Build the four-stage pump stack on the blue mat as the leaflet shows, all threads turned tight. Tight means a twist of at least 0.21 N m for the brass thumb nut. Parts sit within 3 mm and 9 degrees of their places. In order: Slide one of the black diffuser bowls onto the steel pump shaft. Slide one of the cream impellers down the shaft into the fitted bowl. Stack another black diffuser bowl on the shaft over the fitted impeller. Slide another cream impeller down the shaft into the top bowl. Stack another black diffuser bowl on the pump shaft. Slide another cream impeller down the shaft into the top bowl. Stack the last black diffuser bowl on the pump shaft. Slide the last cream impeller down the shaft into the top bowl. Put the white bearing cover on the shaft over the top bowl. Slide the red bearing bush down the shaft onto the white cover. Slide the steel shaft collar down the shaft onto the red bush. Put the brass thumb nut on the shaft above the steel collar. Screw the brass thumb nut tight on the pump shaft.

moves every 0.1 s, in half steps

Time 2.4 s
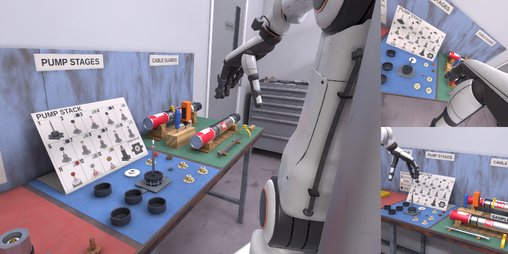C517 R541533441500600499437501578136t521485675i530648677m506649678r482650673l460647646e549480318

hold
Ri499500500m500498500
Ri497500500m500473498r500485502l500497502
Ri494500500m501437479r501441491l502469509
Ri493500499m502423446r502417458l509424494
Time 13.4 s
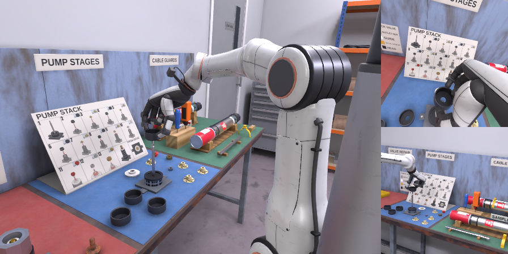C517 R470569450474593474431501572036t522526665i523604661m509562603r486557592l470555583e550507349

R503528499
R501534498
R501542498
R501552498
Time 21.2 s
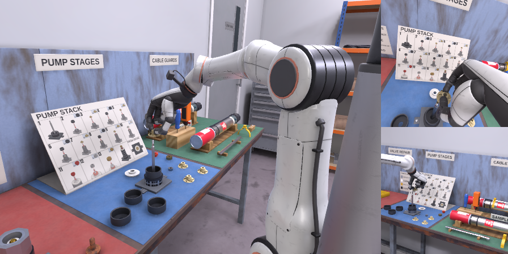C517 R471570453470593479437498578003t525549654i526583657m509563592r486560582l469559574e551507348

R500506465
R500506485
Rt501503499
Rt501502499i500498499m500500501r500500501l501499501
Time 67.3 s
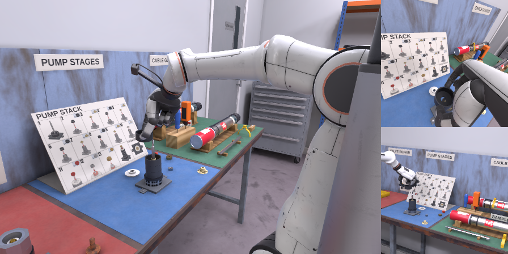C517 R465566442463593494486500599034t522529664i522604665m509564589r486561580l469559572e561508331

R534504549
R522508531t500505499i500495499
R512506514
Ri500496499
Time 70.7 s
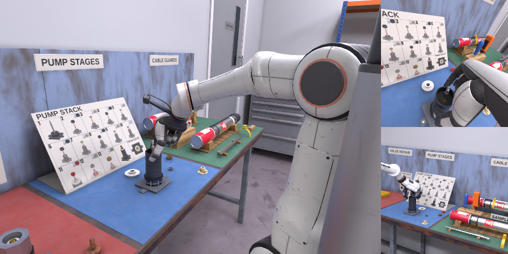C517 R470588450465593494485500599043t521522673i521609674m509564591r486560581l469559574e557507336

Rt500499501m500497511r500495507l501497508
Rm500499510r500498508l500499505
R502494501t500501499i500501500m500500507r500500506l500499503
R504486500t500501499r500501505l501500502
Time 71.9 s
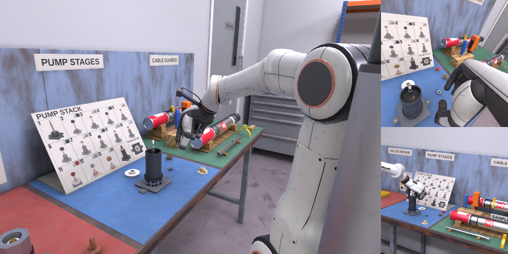C517 R495584460463593495485500599015t524540654i525592657m509562606r486557594l470555585e556507333

R574556542t500500499i500498499m500500499r500500499
R565560541t500498500i500499500m499500500
R563566542t500499500i500499500
R559570540t501504499i501495498m500500498r500500498l501500498
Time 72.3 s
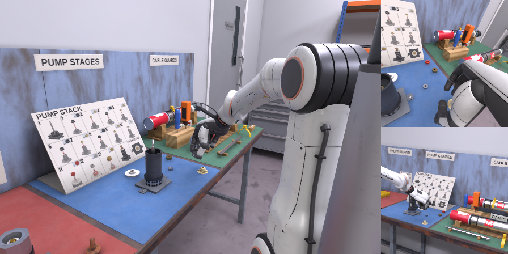C517 R509598469463593494485500599015t524540654i525590656m508561605r486557593l470555585e553507342

R554570538502502501500t500501500i500499500m501500500r499500500l501500500
R542566533t500502501i499501501m500500501r500500501
R530556526l500500501
R518540514i500501500
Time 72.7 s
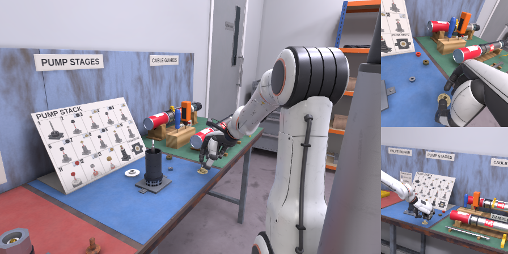C517 R517611476462592495485500599012t524542655i524590657m509561606r486557594l470555585e553508354

R508524506
R501510503
hold
hold
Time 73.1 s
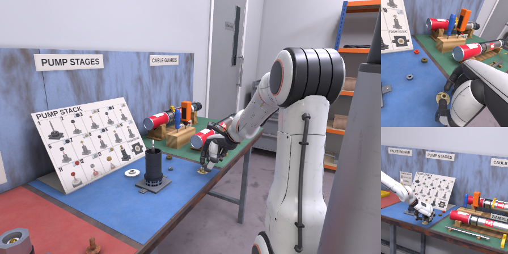C517 R518614477463593495485499599012t524543655i525590656m509561606r486557594l470555585e553508356

hold
R501498498
hold
R499498497
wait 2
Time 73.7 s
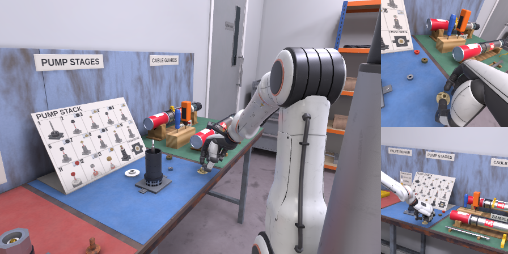C517 R518613477463593495485499599012t524543655i525590656m509561606r486557594l470555585e553508356

hold
R501504503
R500510506501500498500t500503499i500498500
R498514506i500498499m500500499r500500499l500500499
R498514504500500500500t500502500i500498500m500501500r499500500l501500500
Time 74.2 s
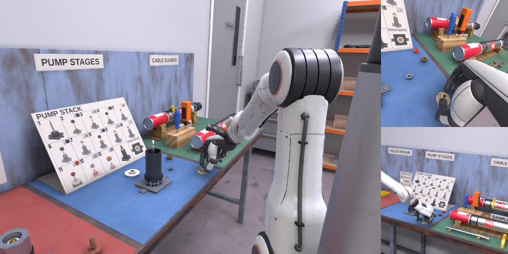C517 R518615478464593496485499599010t524544655i525589656m509561606r486557594l470555585e553508358

R500512500t500501499i500498499m500501499r500500499
R500508500t500501500i500499500m500500501r500500501l500500501
R501504498t500503500i500496500
R501502498t500503501m500500501
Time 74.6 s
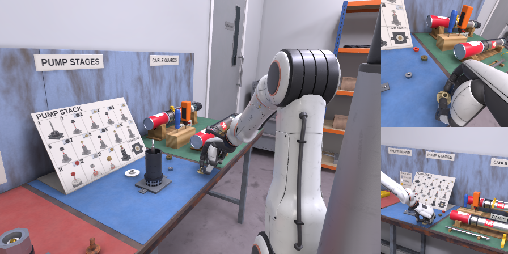C517 R517618478463593495485499599007t524546654i525588656m509561605r486557594l470555585e553509359

Rt500504500i500495500
Rt500503500i501495500
Rt500499499i500499499r500500499l501500499
Rt500501498i500498498m500500497r500501497l501500497
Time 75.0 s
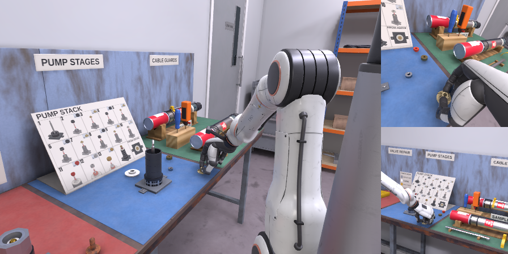C517 R517618478463593495485499599004t524548654i525585657m509562605r486557594l470555585e553509359

R500498500t500502498i500498498m500499495r500500496l501501496
R498488499t500504499i500497499r500500496l501501496
R497474497t500502500m500500495r500500496l501501496
R489454491m500500495r500500496l500501497
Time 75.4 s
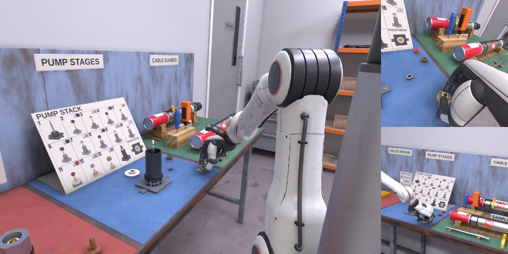C517 R517615478463593496485499599003t524549654i525584656m509561600r486557589l470556580e553508358

R478436484t500502499r500500496l500500497
R468424478500502500500t500503499m500501496r499501496l500501497
R456416471500504500500t501504499l500501497
R450416468500506500500m500501497r499501497
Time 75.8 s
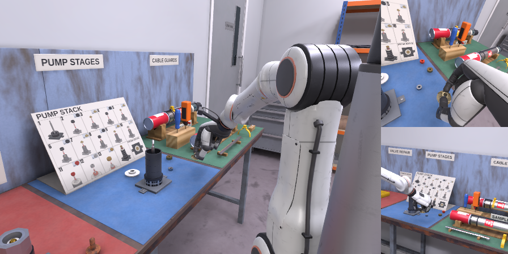C517 R510600473463593497487499599003t524549654i525584656m509562594r486558584l469558576e553507346

R448416469500506500500i501497499m500501497r500502498l500501498
R444420468497506501500r500502498
R440424466497506501500
R438430463499504502500
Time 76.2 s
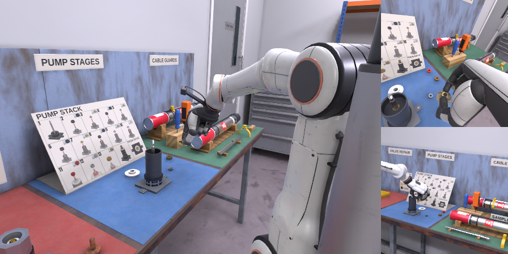C517 R497581466463593499493499600003t525549654i526584656m509563592r486560582l469559574e555507336

R431434458499504502500
R424446455499506502500
R422464452
R428482454497502501500
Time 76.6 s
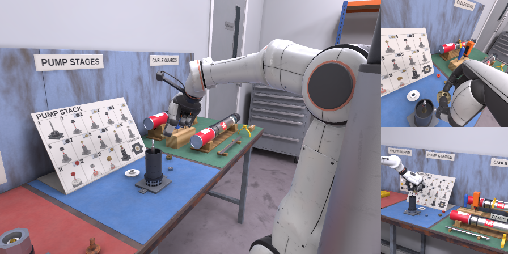C517 R480570456463593501497498600003t525549654i526584656m509563592r486560582l469559574e558508331

R435494459
R452504469
R472506479
R489504491499500502500
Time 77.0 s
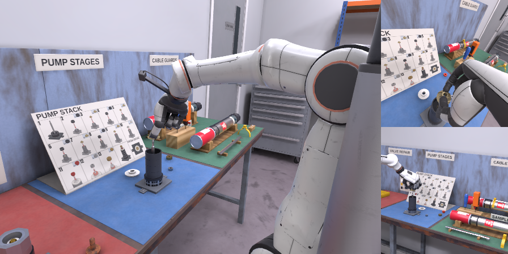C517 R471571450463593500498499600003t525549654i526584656m509563592r486560582l469559574e560508332

hold
hold
hold
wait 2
R502500501
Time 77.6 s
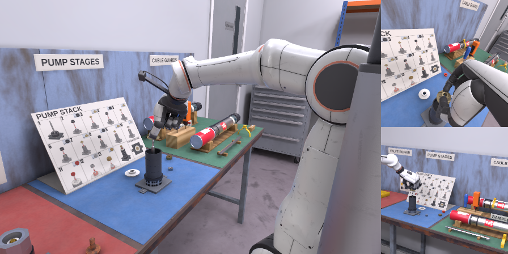C517 R471571450463593500498499600003t525549654i526584656m509563592r486560582l469559574e560508332

hold
hold
hold
R500502500500498500500
R498506499500496500500
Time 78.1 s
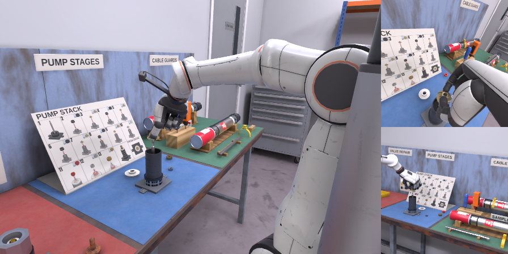C517 R471572450463593500497499600003t525549654i526584656m509563592r486560582l469559574e560508332

R501512498
R501518498
R500524500
R500526500
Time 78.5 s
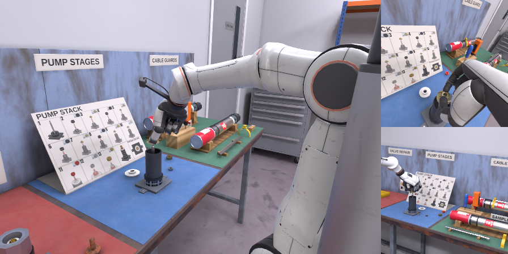C517 R470576450463593499496499600003t525549654i526584656m509563592r486560582l469559574e559507333

R503526499
R503524499
R502528501
R500530500
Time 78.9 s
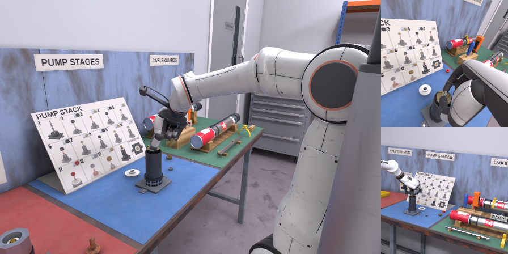C517 R471582450463593499496499600003t525549654i526584656m509563592r486560582l469559574e559507333

R500526500
R503516499
R503508499
R503504499
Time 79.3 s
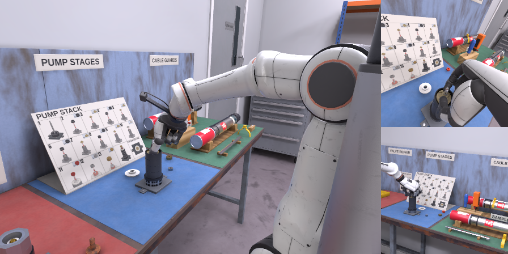C517 R471586450463593499496499600003t525549654i526584656m509563592r486560582l469559574e558507334

R500504500
hold
hold
hold
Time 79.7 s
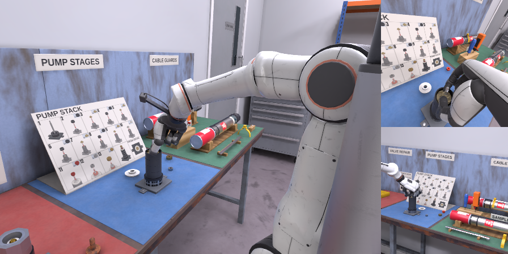C517 R470586450463593499496499600003t525549654i526584656m509563592r486560582l469559574e558507334

Rt500501499i500498499
R503498499t500500499i500499500
Rt500499500i500501500
Rt500498500i500502500
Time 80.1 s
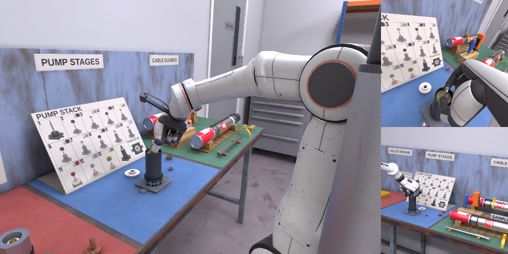C517 R471586450463593499496499600005t525548654i526585657m509563592r486560582l469559574e558507334

Rt500498500i500502499
R500498500t500497500i500503500
Rt500497500i500503500
Rm500499505r500499503l501498503
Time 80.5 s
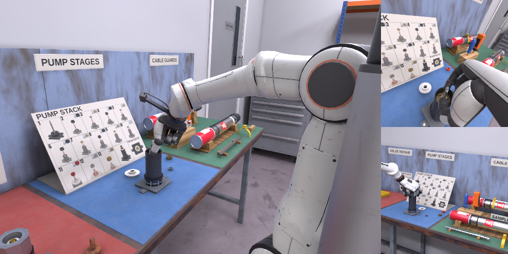C517 R470586450463593499496499600009t525545654i526588656m509563592r486560582l469559574e558507334

Ri499501500m500499508r500498506l501498505
Rm500499510r500499505l500499505
R500492500t500495500i499505500m500500508l500500504
R500482500t499493500i499507500m500500503r500500503l500500504
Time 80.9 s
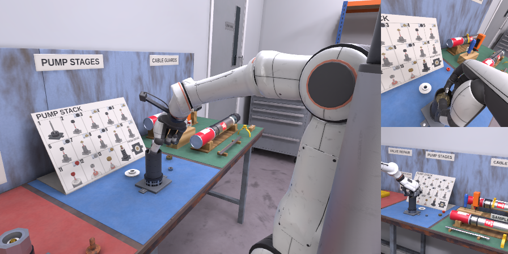C517 R470586450463593499496499600012t525543654i525591656m509561602r486558587l469557580e558507334

R495470502501498498500m500500503
R485460505502498496500r500500503
R471462512500500494500r500500503l501499502
R460480518501500492500r500500503
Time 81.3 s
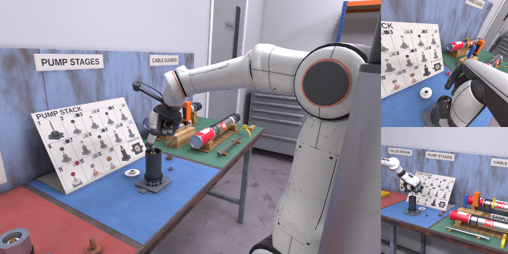C517 R466578452466594500496499600021t524537654i524596656m509561605r486558592l469556583e557507336

R446506525501500487500
R434528533503500484500r500499502l501500501
R435550536502498479500
R442568534504498476500
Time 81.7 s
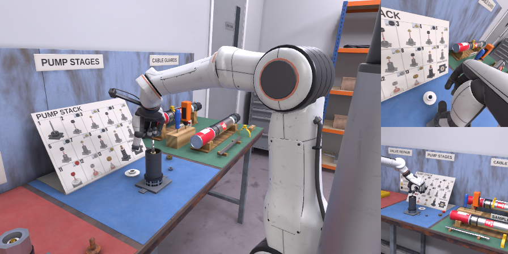C517 R453586459481598501495498600021t524537654i524596656m509561605r486557594l470556585e546508350

R452582532506500476500
R468588525505500478500
R480588522503500482500
R490582519503498488500
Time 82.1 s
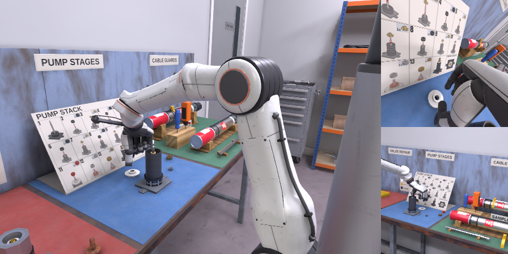C517 R447603464496600502494497600021t524537654i524596656m509561605r486557594l470556585e531512362

R496566514502498494500
R501542509503500499500
R500522504
R502508501
